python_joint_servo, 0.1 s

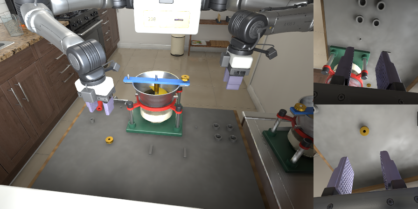R joints 92 34 -104 91 -86 77 -115, 557 -165 180, -5 2 -100, 15 99 1, 46. L joints 87 55 -90 120 88 -89 -24, 447 242 236, 0 0 -100, 100 2 0, 38. Torso joints 418. Base. Camera 1001 64 549, -79 -9 -61, -12 99 0
right.servo_j([1.599, 0.592, -1.820, 1.596, -1.498, 1.346, -2.001])
right.gripper.move(0.046)
left.servo_j([1.524, 0.962, -1.565, 2.091, 1.533, -1.554, -0.426])
left.gripper.move(0.038)
torso.move(0.418)
base.move(0.000, 0.000, 0.000)

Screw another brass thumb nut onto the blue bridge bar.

right.servo_j([1.522, 0.590, -1.849, 1.566, -1.583, 1.271, -2.069])
